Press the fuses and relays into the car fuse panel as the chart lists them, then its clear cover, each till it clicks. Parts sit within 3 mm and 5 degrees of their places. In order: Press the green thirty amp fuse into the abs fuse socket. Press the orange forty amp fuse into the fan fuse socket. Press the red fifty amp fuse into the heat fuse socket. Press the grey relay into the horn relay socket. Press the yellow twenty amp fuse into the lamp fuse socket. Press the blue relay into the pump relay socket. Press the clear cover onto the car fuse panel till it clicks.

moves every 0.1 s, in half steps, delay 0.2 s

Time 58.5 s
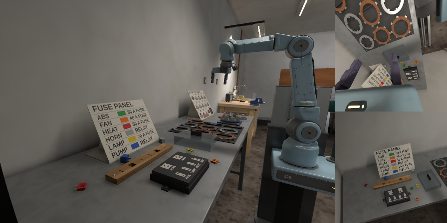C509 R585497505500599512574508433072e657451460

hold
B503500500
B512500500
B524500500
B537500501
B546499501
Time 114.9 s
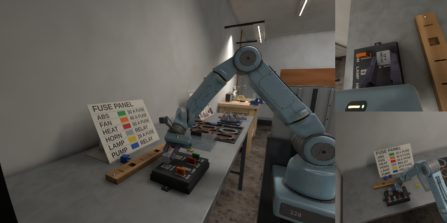C509 R496563389458558430414500551027e574475418

R500508500
R500510500
R500510500
R500514500
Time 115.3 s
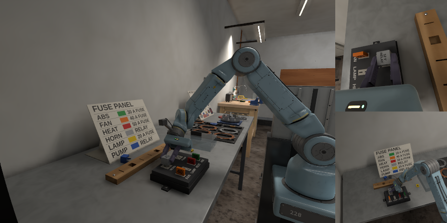C509 R496565389458558430414500551027e573476418

R500516500503500499500
R501520498
R499522497
R498524499
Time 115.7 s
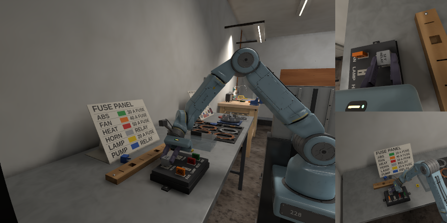C509 R496566389458557430414500552027e572476419

R498528499
R499532497
R499534497
R498536496
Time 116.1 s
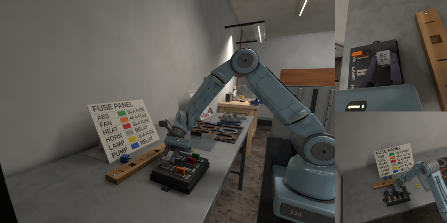C509 R496566389458556429414500552027e572477419

R496502499500500500500
hold
hold
hold
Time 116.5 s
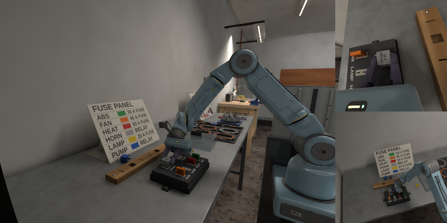C509 R496567389458556429414501552027e572477420

hold
hold
R500500500500500500500
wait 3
R500500500500500500512
hold
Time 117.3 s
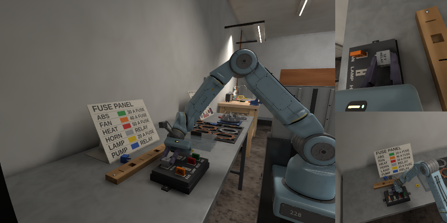C509 R496567389458556429414501551027e571477419

hold
hold
hold
R500498500
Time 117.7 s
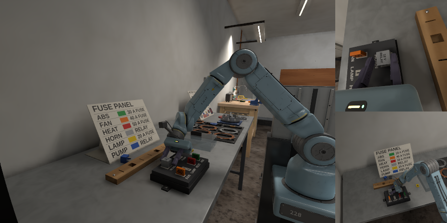C509 R496567389458556429414501551039e571477419

R497494501
R496480499
R497464501
R504462508509490508500
R512472518523476520500
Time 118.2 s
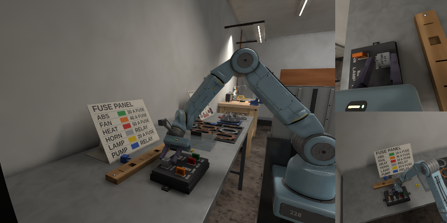C509 R496563389458556429414501551039e573475418

R517486525533464526500
R519492529539456528500
R521496533541454529500
R525496535541452529500
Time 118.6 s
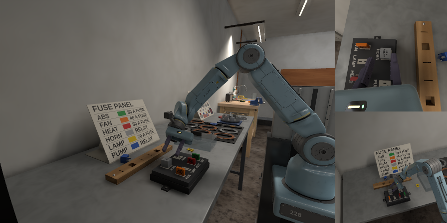C509 R499559394464565433407476526039e578472418

R528496538539450528500
R530500541537448527500
R531500547534446525500
R531500547533448522500
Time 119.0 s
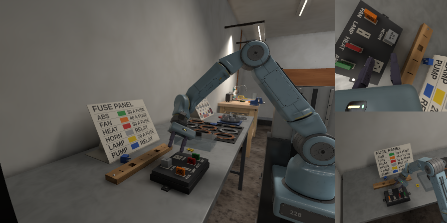C509 R505558403473577442414454479039e582469419

R535502549533446522500
R536504550534444520500
R535506552531442518500
R535506549529442517500e519494515
